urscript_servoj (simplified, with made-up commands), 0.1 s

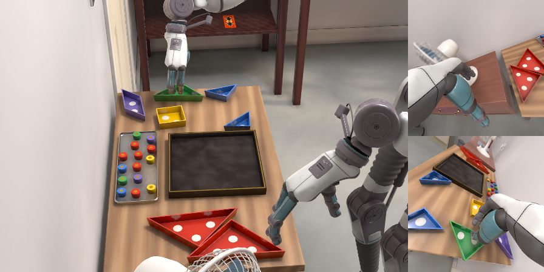R joints 9 63 -13 89 93 -60 -64, 530 -527 61, 2 -5 -100, 53 85 -3, 15, tips 22 40 153, 30 75 154, 6 76 154. L joints 34 61 -32 123 41 -76 45, 591 317 248, 0 0 -100, -100 0 0, 119, tips 21 13 152, 30 -130 154, 6 -130 154. Torso joints 569. Base. Camera 1117 1041 1132, -31 -73 -61, -91 40 -1
right: servoj([0.1612, 1.0945, -0.2258, 1.5557, 1.6228, -1.0412, -1.1215])
right: rq_move(223)
right: set_thumb([0.022, 0.040, 0.153])
right: set_index([0.030, 0.075, 0.154])
right: set_middle([0.006, 0.076, 0.154])
left: servoj([0.5889, 1.0626, -0.5617, 2.1403, 0.7160, -1.3192, 0.7919])
left: rq_move(0)
left: set_thumb([0.021, 0.013, 0.152])
left: set_index([0.030, -0.130, 0.154])
left: set_middle([0.006, -0.130, 0.154])
set_torso([0.569])
set_base([0.000, 0.000, 0.0000])

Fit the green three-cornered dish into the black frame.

right: servoj([0.2717, 1.0738, -0.3015, 1.5105, 1.5951, -1.1626, -1.1628])
right: rq_move(222)
right: set_index([0.030, 0.076, 0.154])
left: servoj([0.5870, 1.0644, -0.5600, 2.1417, 0.7175, -1.3164, 0.7930])
set_base([0.000, 0.000, 0.0001])
